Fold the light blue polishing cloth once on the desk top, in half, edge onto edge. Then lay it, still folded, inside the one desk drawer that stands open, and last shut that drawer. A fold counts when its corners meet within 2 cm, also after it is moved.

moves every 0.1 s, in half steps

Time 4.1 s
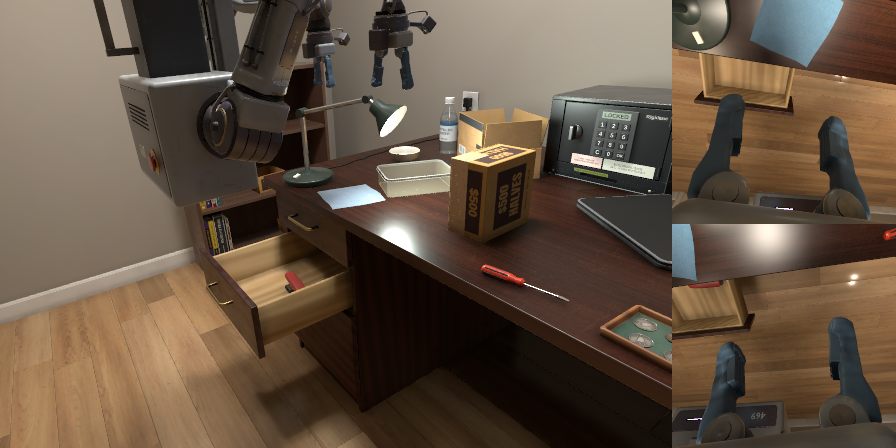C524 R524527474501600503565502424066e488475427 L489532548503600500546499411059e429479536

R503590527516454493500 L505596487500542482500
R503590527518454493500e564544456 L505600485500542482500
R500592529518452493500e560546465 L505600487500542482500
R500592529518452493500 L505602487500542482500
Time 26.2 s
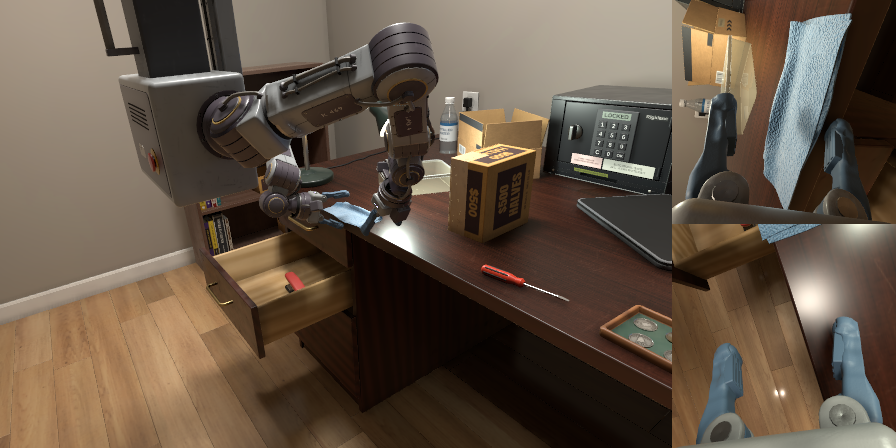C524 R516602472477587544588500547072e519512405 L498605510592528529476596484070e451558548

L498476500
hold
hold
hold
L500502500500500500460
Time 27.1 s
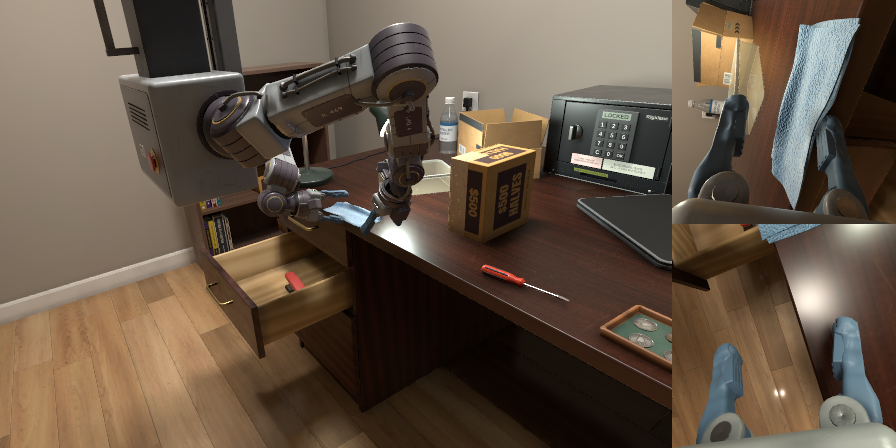C524 R516602472477587544588500547072e519512405 L497604510592525530478597486050e451559549

L495516497500500500460
L496516497500500500460
L496516497
L496516497
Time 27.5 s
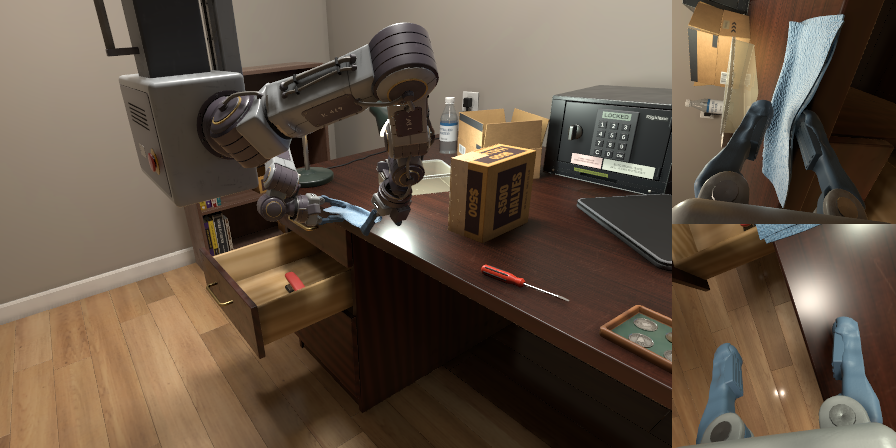C524 R516602472477587544588500547072e519512405 L496606509592525530479597486014e451559547

L496516497
L496514497
L496512497
L495508497
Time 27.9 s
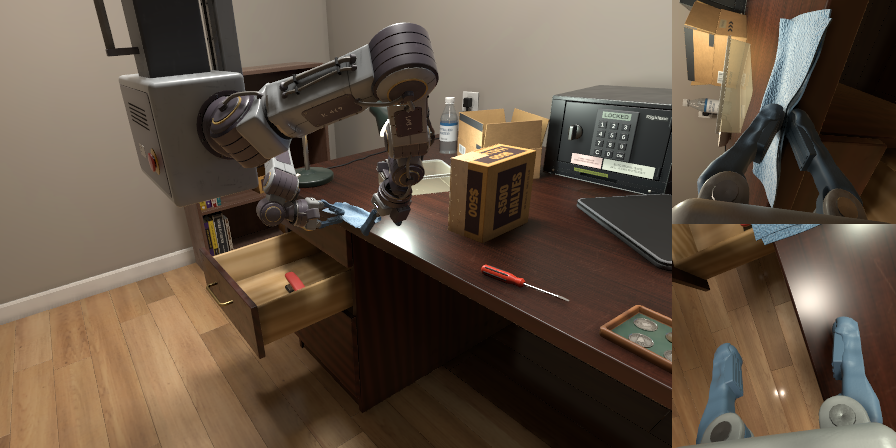C524 R516602472477587544588500547072e519512405 L496609509592525530479597486002e452560545

L489498496498500502500
L481486492497500504500
L477480491497500505500
L477480491497500505500
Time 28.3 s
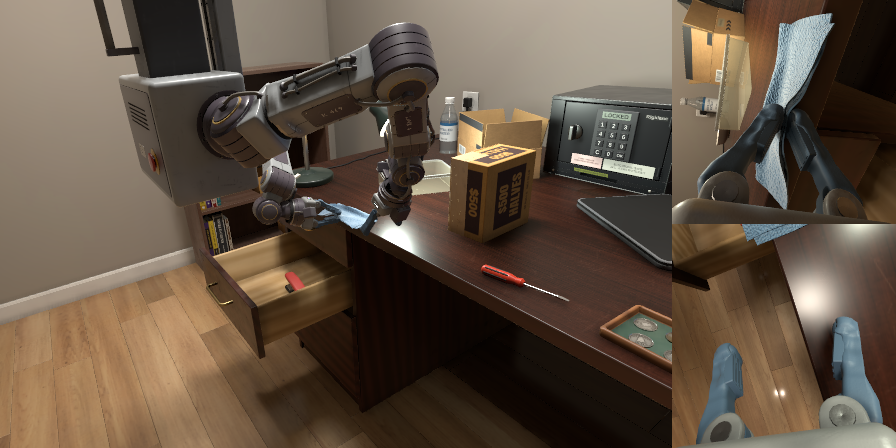C524 R516602472476586544588500547072e519512405 L493607508592527529477596485002e450562547

L485486493
L493492496
hold
hold
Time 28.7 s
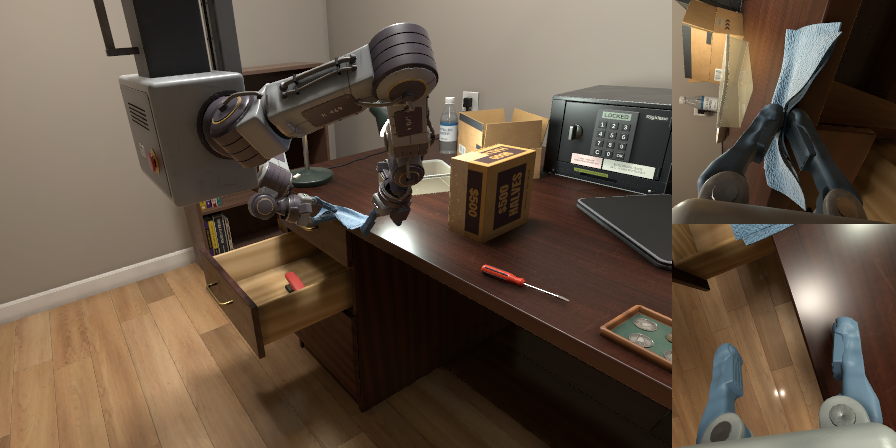C524 R516602472477586544588500547072e519512405 L491606507591528529475596484002e448563549

hold
hold
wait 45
Le513478498
Le523460497
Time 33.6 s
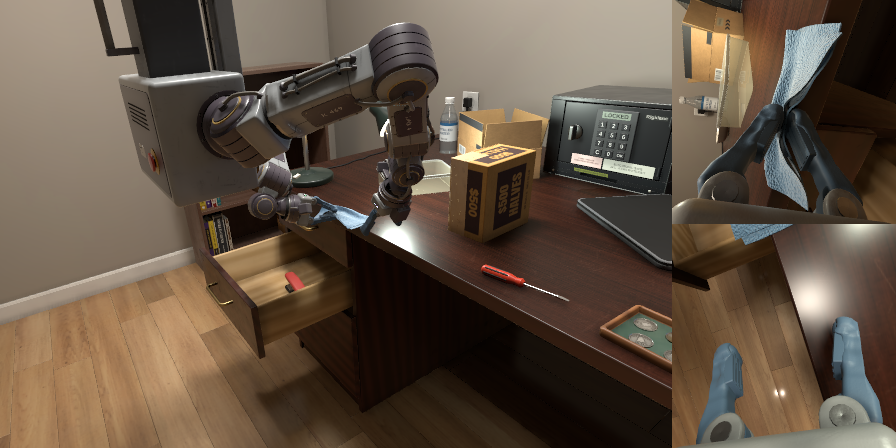C524 R516602472477587544588500547072e519512405 L491606507591528529475596484002e448563549

L500500500e530446494
L500500500e531446490
Le529448486
L496500499e526452483
